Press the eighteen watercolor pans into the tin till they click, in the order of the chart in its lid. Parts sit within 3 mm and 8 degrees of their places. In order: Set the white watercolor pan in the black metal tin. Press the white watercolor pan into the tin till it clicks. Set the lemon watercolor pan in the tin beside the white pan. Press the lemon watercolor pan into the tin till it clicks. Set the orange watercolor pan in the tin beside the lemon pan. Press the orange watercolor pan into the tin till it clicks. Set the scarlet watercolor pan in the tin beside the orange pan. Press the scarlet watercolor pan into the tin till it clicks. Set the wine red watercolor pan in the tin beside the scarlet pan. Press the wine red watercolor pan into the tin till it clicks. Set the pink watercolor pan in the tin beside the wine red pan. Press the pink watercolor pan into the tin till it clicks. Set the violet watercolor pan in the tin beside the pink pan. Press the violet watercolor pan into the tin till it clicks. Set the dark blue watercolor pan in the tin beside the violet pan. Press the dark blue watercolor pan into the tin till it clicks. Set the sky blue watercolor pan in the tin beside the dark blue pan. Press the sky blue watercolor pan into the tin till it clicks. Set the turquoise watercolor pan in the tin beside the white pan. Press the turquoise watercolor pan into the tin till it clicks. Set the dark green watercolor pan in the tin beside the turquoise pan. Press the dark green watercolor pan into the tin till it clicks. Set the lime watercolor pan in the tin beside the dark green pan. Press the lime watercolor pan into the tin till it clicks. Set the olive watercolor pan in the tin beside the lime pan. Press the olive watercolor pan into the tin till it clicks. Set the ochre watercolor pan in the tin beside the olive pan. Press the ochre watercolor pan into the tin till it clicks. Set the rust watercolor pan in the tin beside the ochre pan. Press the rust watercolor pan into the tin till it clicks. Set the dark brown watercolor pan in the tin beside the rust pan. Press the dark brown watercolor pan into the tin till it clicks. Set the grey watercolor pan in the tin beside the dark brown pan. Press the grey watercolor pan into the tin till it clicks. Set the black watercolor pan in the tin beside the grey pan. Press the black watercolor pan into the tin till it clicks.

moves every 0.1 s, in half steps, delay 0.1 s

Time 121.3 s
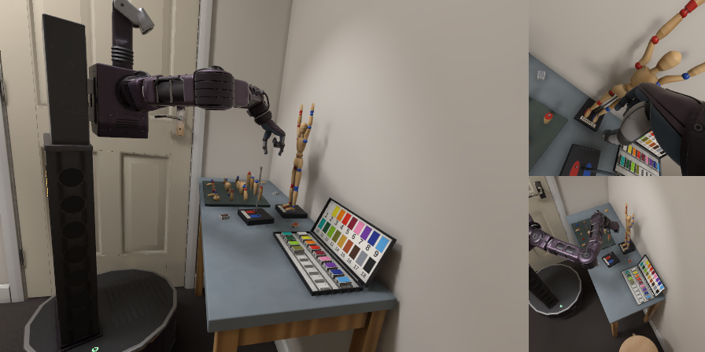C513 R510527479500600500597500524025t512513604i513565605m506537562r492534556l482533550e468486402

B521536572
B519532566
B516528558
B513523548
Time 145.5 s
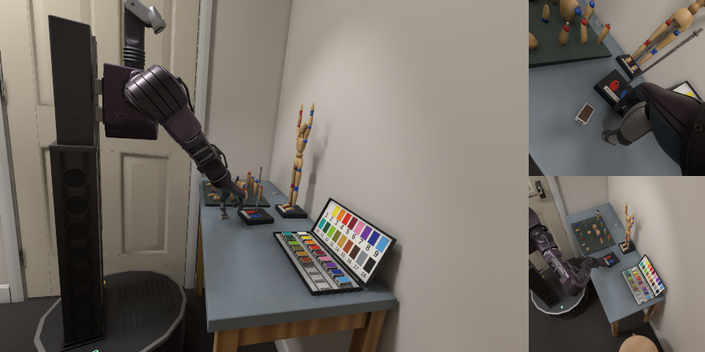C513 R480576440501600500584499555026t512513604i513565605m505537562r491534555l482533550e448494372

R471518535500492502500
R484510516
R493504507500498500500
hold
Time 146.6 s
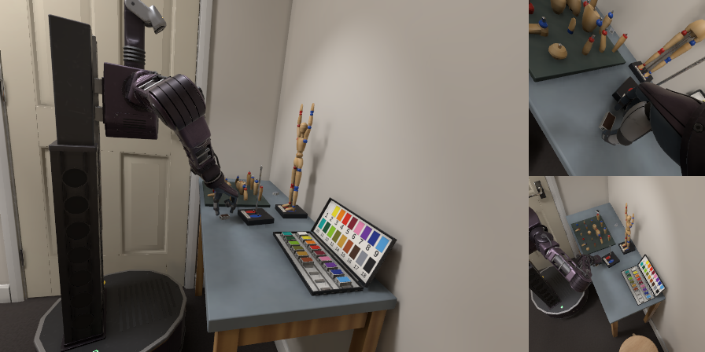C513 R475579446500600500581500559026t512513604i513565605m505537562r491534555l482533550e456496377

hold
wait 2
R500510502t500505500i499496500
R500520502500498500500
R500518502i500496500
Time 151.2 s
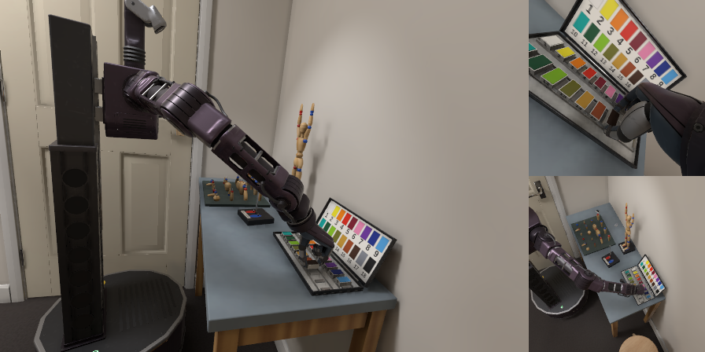C513 R538579382501600500596499527015t513520604i513558605m505538553r492535548l482534543e460499380

R498510502t500499500i500501500r500499500l500499500
R498500502t500497500i500503500r500499500l500499500
R496484503t500495500i500505500
R492472501t500494500i500506500m500499504r500500503l501500503
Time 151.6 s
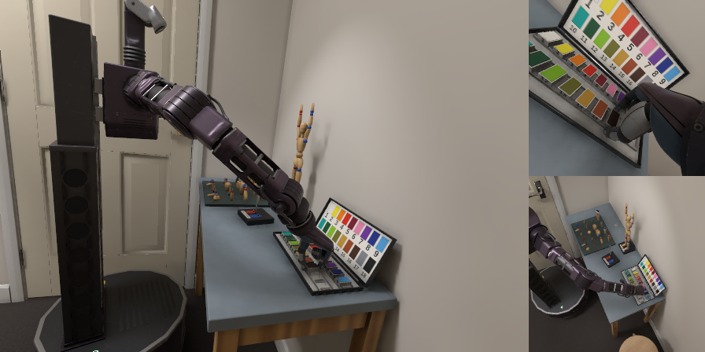C513 R538581382501600500597499525018t512519604i513560605m505538553r492535548l481534543e461500381

R475476498i500504500m500500505r500499503
R459488496t500498500m500500505r500501505l500501504
R463500495m500500505r500500505l500499504
R480508499m500499504
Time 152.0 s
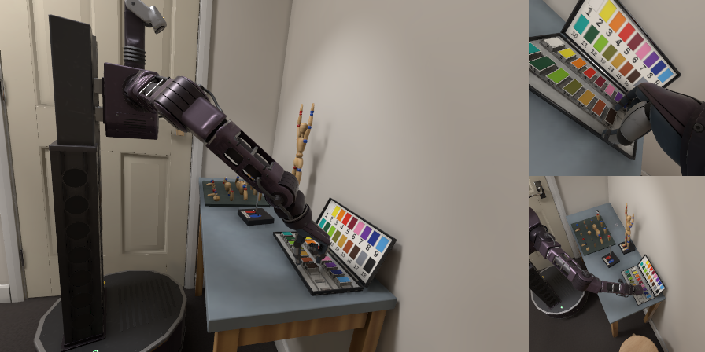C513 R534577381501600500597499525025t512513604i513565605m505537558r492534551l482534546e457496377

R492522501r500499503
R494534501m500500502l501500501
R490544499
R492546501i499500501
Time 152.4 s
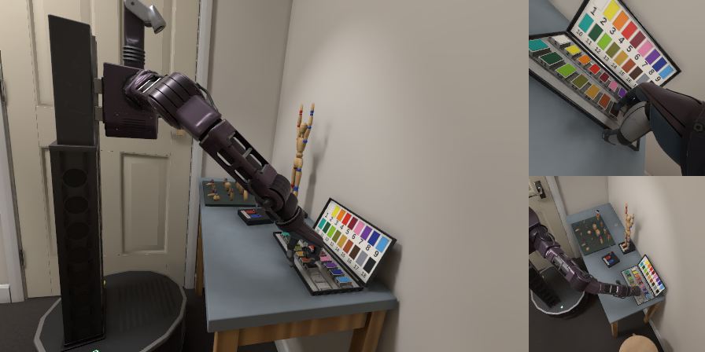C513 R532579381503600500597497525025t512513604i513565605m505536562r492534555l482533549e456496377

R498516502
R503484508
R501468520499496510500
R490456540499494504500
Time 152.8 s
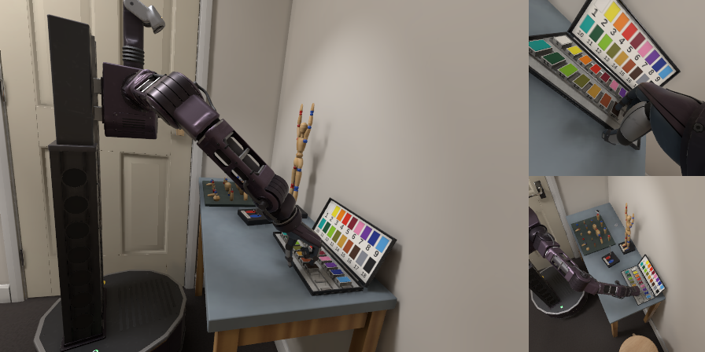C513 R531579381502600501597497525026t512513604i512566605m505537562r492534555l482533550e455495376

R476444570498492502500i501499500
R470436589498490500500
R470432599500488500500
R470432601500486500500
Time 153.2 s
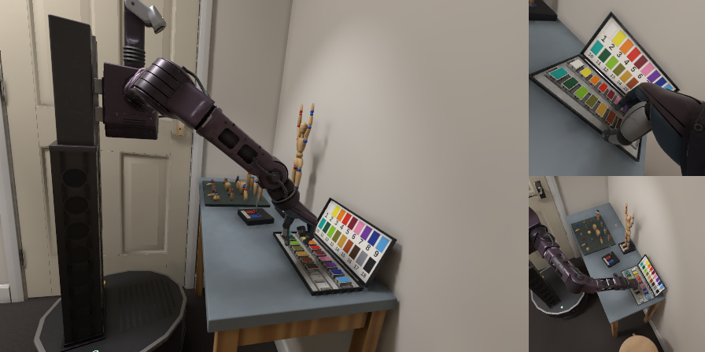C513 R528569392501600500595500530025t512513604i513565606m505537562r492534555l482533550e450490373

R472434603500486502500
R476438602500488502500
R481440606500486500500
R483442608500486500500
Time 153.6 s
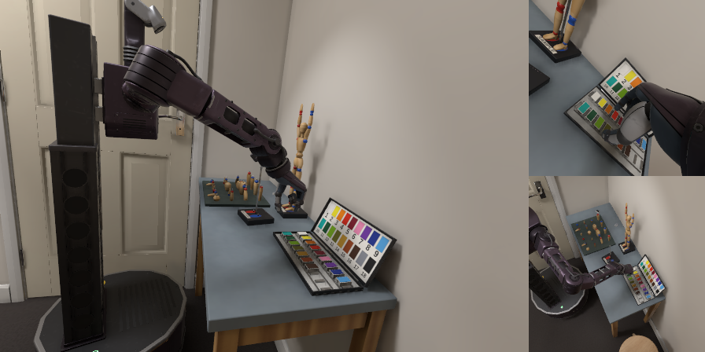C513 R522556412500600499592500539025t512513604i513565606m505537562r492534555l482533550e448486371

R487446609502486500500
R490450611502486500500
R492458612500486500500
R493464616500484502500
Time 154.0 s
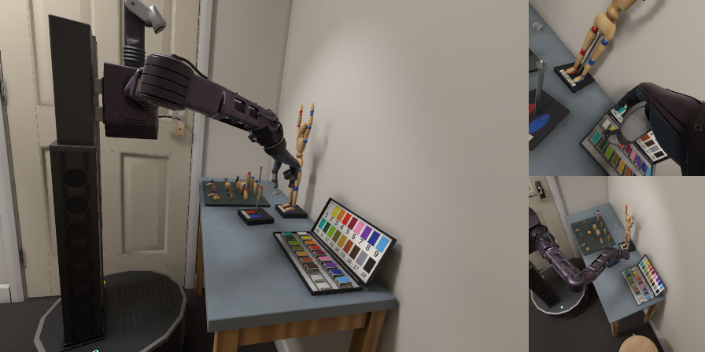C513 R519545433501600500588499548025t512513604i513565606m505537562r492534555l482533550e453489374

R491476617500484502500
R489486617500486500500e565522555
R482500616500486500500e559524558
R478510614500486500500e558524566
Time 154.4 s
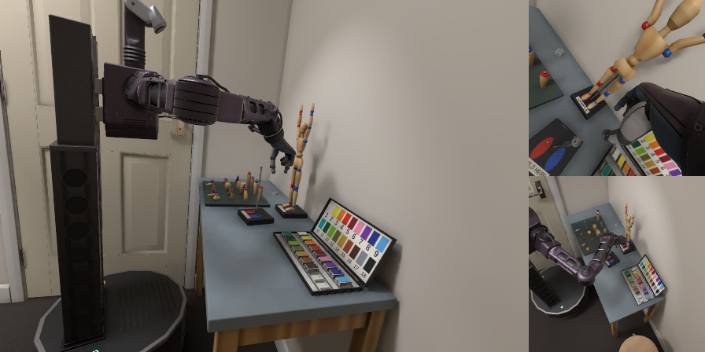C513 R517539456500600500583500556025t512513604i513565606m505537562r492534555l482533550e465495384

R474528611500486500500
R475534609502486498500
R481544606502486500500
R491548604500486500500
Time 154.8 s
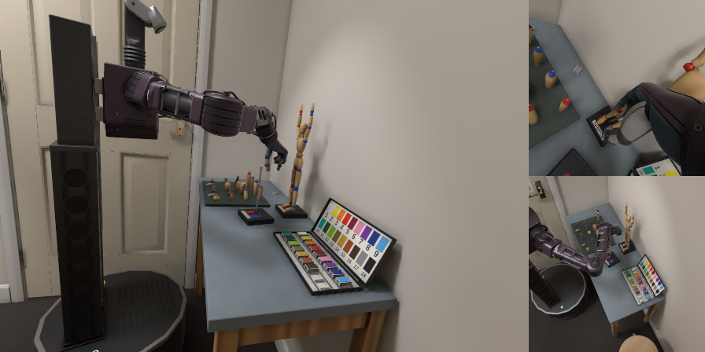C513 R513544478501600500577500564025t512513604i513565606m505537562r492534555l482533550e476501398

R505552602500486500500
R517556603500486500500
R525560600500488500500
R528562597500488498500
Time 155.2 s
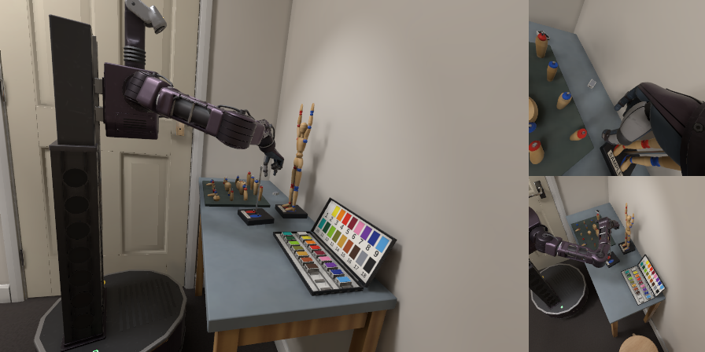C513 R513554499500600500570500571025t512513604i513565606m505537562r492534555l482533550e482509416

R530564599502486498500e510528600
R532562596502486498500
R533558590502488498500
R530556583502490498500
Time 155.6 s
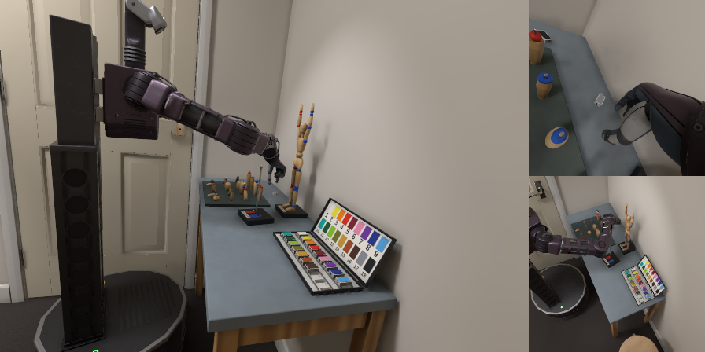C513 R518567519500600500563500577025t512513604i513565606m505537562r492534555l482533550e484515437

R521542562502492498500
R514528540
R509522519
R503522506500500500500
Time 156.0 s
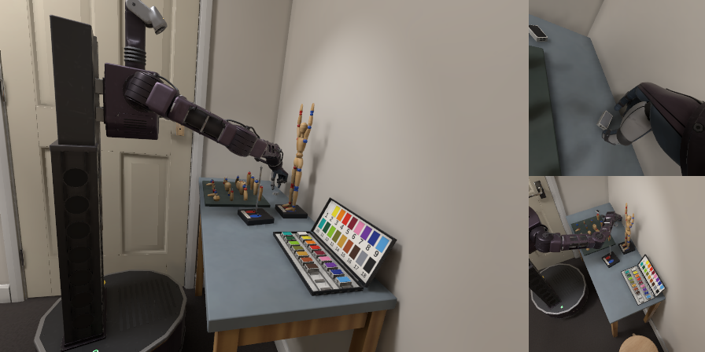C513 R523576532500600500558500581025t512513604i513565606m505537562r492534555l482533550e482519453

R500514500
hold
hold
hold
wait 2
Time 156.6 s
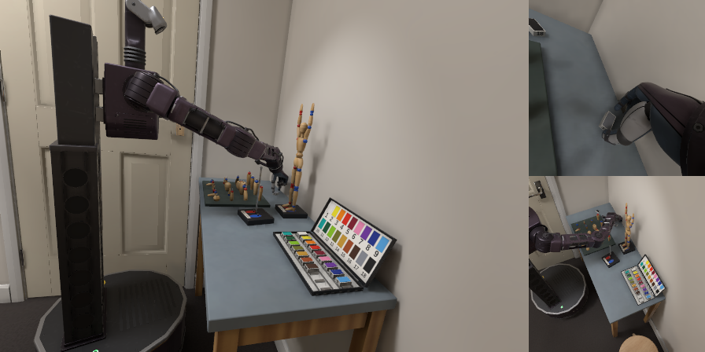C513 R524579533500600500558500581025t512513604i513565606m505537562r492534555l482533550e481520456

hold
R498500498
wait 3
R496510501t500505500i500495500
R496518501
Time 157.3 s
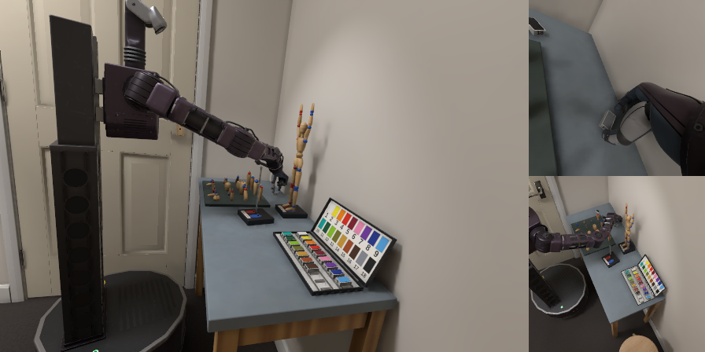C513 R524579533500600500558500581025t512513604i513565606m505537562r492534555l482533550e481520455

R496518503i500495500
R498510502t500504500i500494500
Rt500503500i500494500
R498498500t500501500i500497500
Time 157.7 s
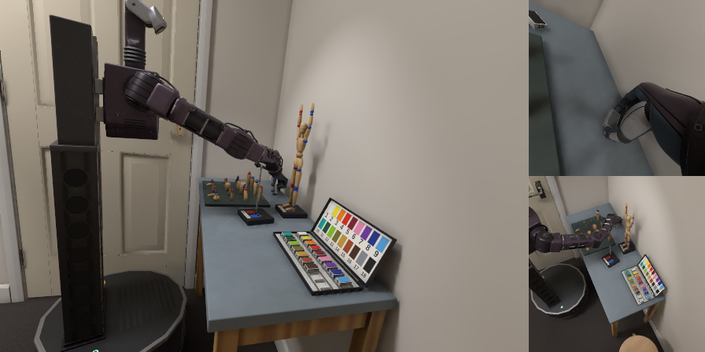C513 R523582533500600500558500581017t512518604i513559606m505537562r492534555l482533550e480522456

R498482500t500503500i500496499
R498468498t501508498i501491497m500500498r500500498l500500499
R495458495500502500500t501513497i501488496m500500497l500500498
R492456487500504500500r500500497
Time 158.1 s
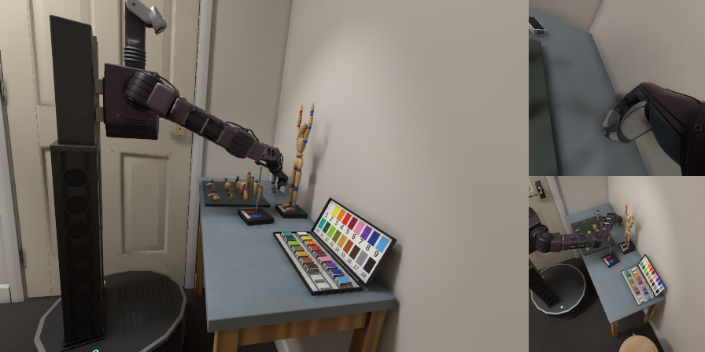C513 R523579533500600500558500581016t513518604i513557605m505537562r492534554l482533549e480520455

R486446470500508500500t501513497i502489497m500500497l501500498
R478436447500512500500m500500497r500500498l501500498
R468434422500514500500r500500498e514470401
R464444406500514500500e507470392
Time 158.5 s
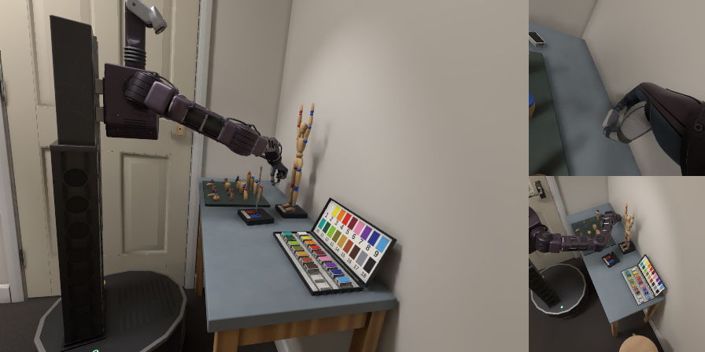C513 R521568525500600500564500577015t513519604i513557605m506537558r492534552l483533547e483517446

R462454394500514500500m500500497r500500498l500500498
R462464392498512500500
R466470390498512502500
R470476389498512502500m500500498r500501498l500501499
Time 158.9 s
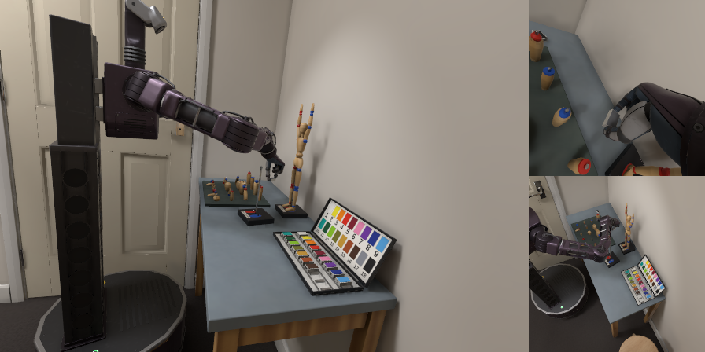C513 R514559504501600500570499571015t513519604i513557605m506537555r492533550l483533545e484512424

R482480389500512502500
R492484388500512500500
R508486386498512502500
R518488386498512502500m500501499r499501499l500501499
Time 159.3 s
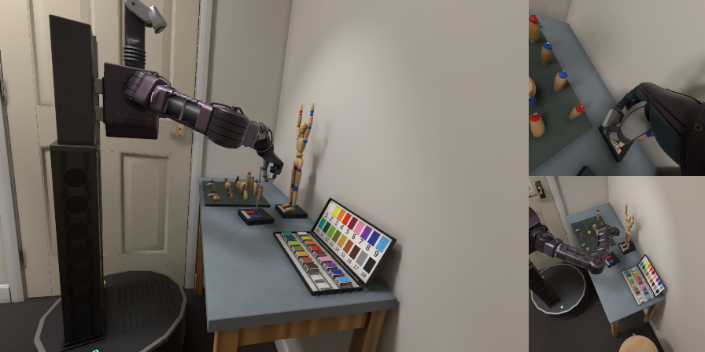C513 R512555482501600501576499565015t513519604i513557605m506537553r492534548l482534544e477507403

R526494389498512500500
R529498391500512500500
R527504391500512500500
R526508389500512500500
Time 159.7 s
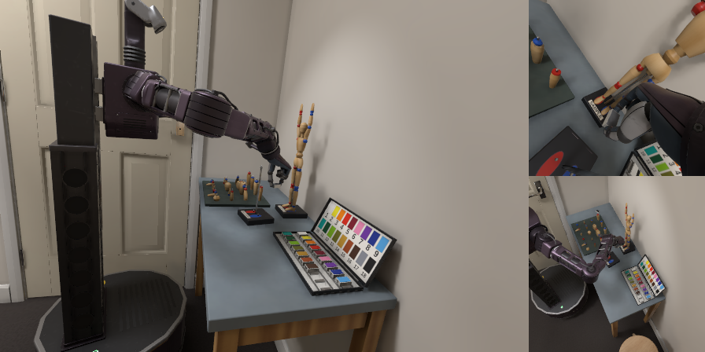C513 R518554460500600500581500558016t513519604i513557605m506538552r491535548l482535543e468500388

R526512387498512500500
R526516387498514500500
R526520385498514500500
R526522385500514500500
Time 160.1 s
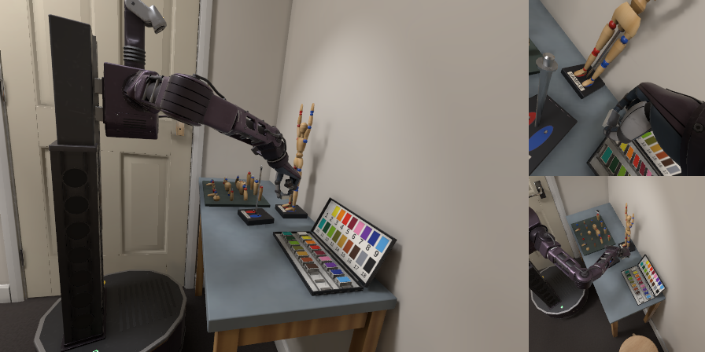C513 R523557437500600500586500551016t513519604i513557605m506538552r491535548l482535543e460495379

R526526387500514498500
R526530387500514498500
R528532385498514500500
R528534389498514500500
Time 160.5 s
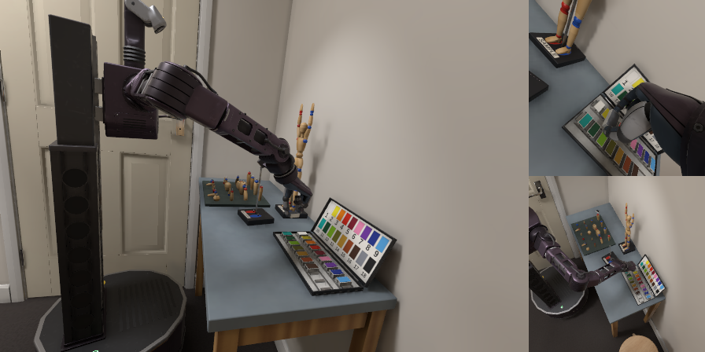C513 R529562414500600500591500542016t513519604i513557605m506538552r491535548l482535543e454491375

R526538389500514500500
R527538391500512498500
R527540393500512500500
R529540395498512500500
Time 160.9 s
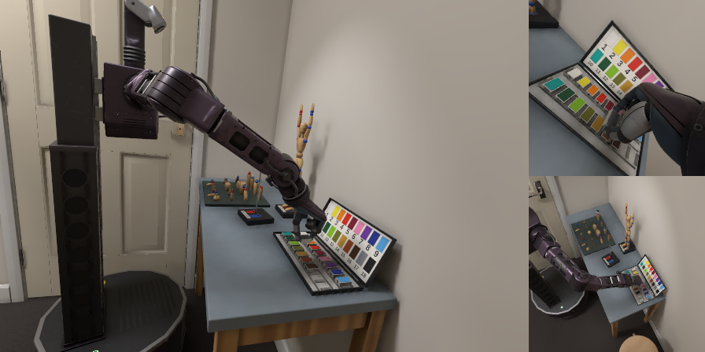C513 R535570391500600500594500534016t513519604i513557605m506538552r491535548l482535543e455493376

R522534416498510500500
R516524443498508498500
R508520471
R501520492
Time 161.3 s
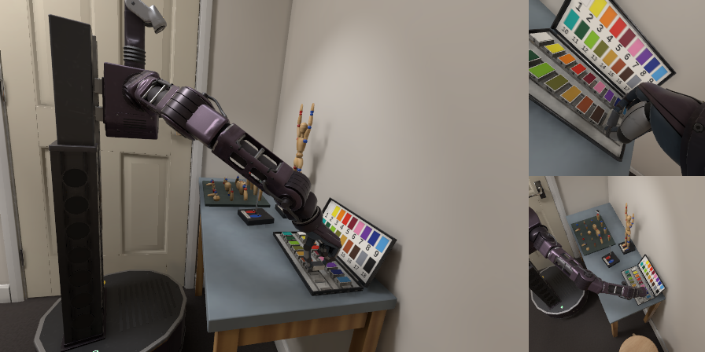C513 R540576376500600500596500528016t513519604i513557605m506538552r491535548l482535543e460501381

R498514502
hold
R498500502
hold
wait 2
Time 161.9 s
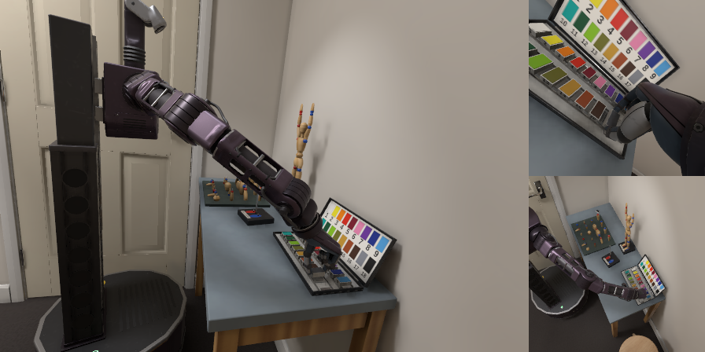C513 R540579375500600499596500527016t513519604i513557605m506538552r491535548l482535543e461504382

hold
hold
hold
R501496504
hold
R499498504
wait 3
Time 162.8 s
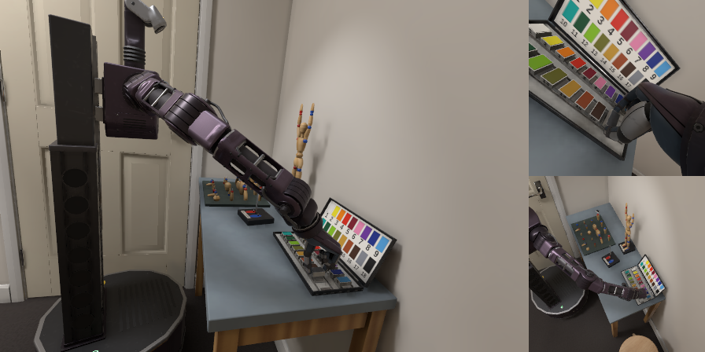C513 R540579375500600499596500527016t513519604i513557605m506538552r491535548l482535543e461504382

R501506504500502500500t501507499i500494499
R501514504500504500500t500499500i500499500
R501512504t500498500i500502500
R500500500500502500500t500496500i501504500
R496486503t500495500i500507500m500499502r500500501l500500501
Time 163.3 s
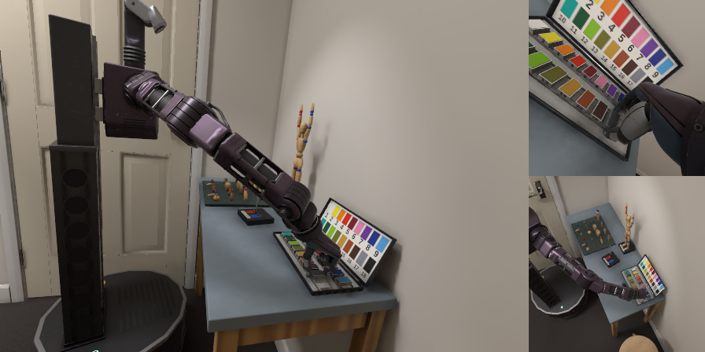C513 R540581376500600500597500526018t512517604i513558605m506538552r491535548l482535543e462505383

R492474501m500499505r500500503l500499503
R475476496t500498500m500500506r500499503
R458486492m500500505r500499506l500498504
R463500493m500500505l500500503
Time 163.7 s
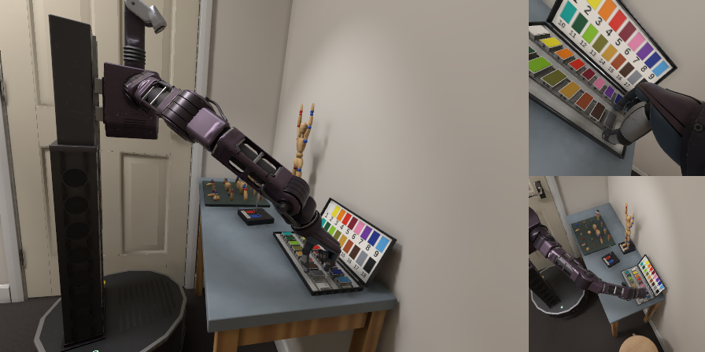C513 R539578375500600500597500525025t512513604i513564605m506537557r491535550l482534545e460501381

R479508497
R490524499m500500503r500500502l501500501
R494534499l500500501
R492546499i499500500
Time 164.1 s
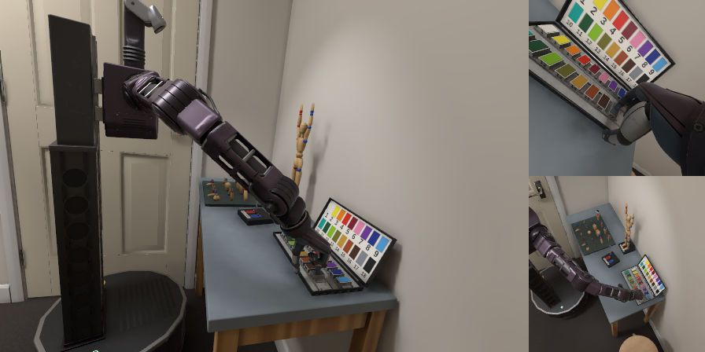C513 R534579374501600500597499525025t512513604i513565605m506537561r491534554l482534548e457499378

R492548501l500500501
R496518503
R501484504
R493464509499492508500
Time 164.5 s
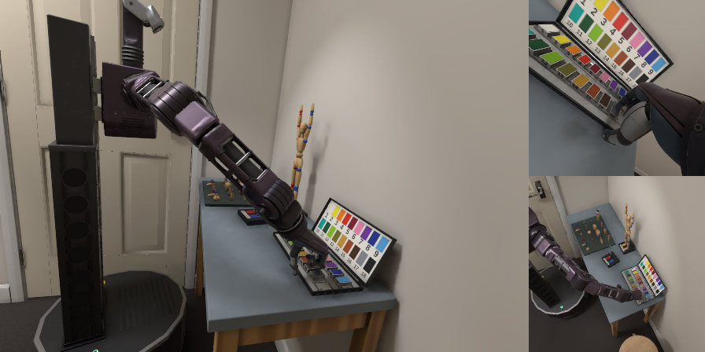C513 R533579374504600500597496525026t512513604i512567604m506537562r491534555l482533549e457500378

R476446514499484504500i500499501
R455426525498474502500
R443412528500466500500
R438408531500462500500
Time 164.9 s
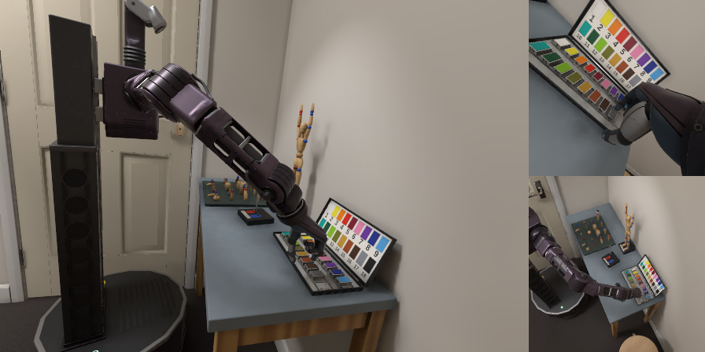C513 R529570376501600500594500535026t512513604i512565606m506537562r491534555l482533549e453490374

R438408531500462500500e438444475
R438408531500462502500
R438408531502462502500
R438408531502462502500
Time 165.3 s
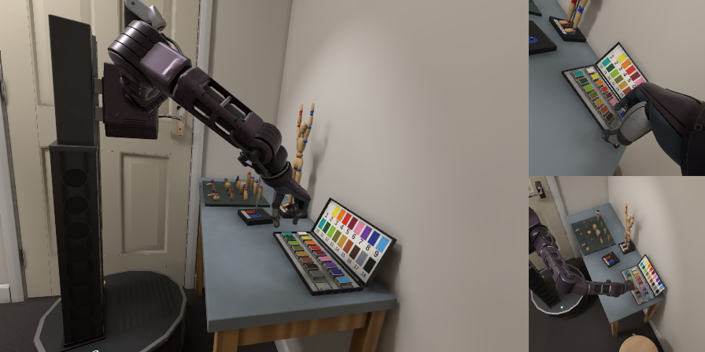C513 R517552381501600499582500557025t512513604i512565606m506537562r491534555l482533549e440477369

R440406533500460500500
R440406531500460500500
R438406531500460502500
R438408531502462502500e456468502
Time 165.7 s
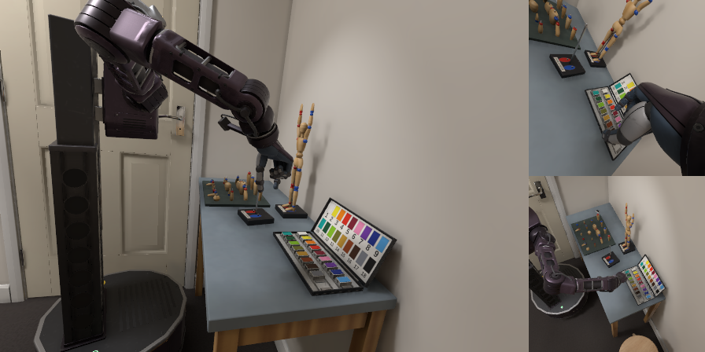C513 R505534387501600499564500577025t512513604i512565606m506537562r491534555l482533549e429468367

R440408533502462502500
R440408533502462502500
R442410531500462500500
R453430525500470500500
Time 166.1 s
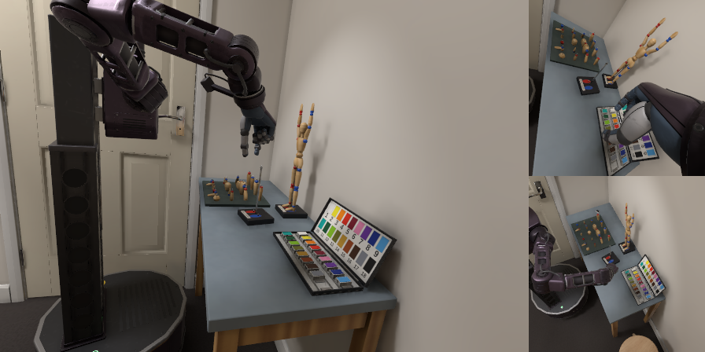C513 R492516393501600500542500591025t512513604i512565606m506537562r491534555l482533549e419462368

R470454518502480502500
R487478510502490502500
hold
hold
